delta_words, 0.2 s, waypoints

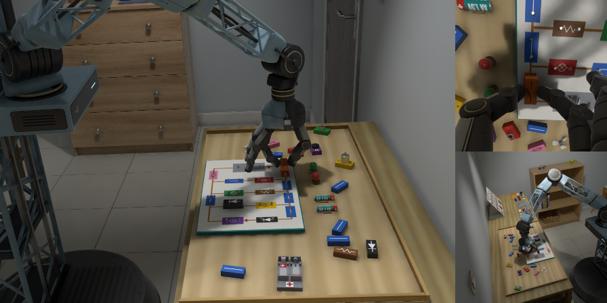R 116 641 1266, 0 100 0, -100 0 4, 15, tips 0 -21 175, 30 95 176, 0 18 178, -30 95 176. Base. Camera 708, -2 43 90, 100 6 0

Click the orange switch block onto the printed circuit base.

R right 2 down 6 away 3 tipaway 0 close 15t500510496i500500500m500485494r500500500 B500500500
